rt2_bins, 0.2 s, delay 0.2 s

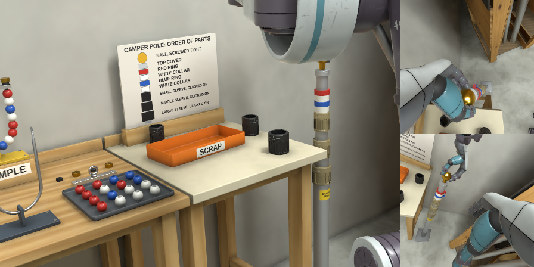R 539 -364 1166, 0 0 -100, 100 0 0, 119, tips 21 -14 152, 30 130 154, 6 130 155. L 796 -185 1109, -41 29 -86, -69 52 50, 42, tips 21 -26 153, 30 -88 154, 6 -90 154. Camera -815 522 1367, 95 -15 -29, -18 -98 -7

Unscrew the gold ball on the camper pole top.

0 128 128 128 128 128 128 0 128 128 128 128 128 128 128 128 128 129 129 128 128 129 207 196 128 128 128 128 128 128 128 128 128
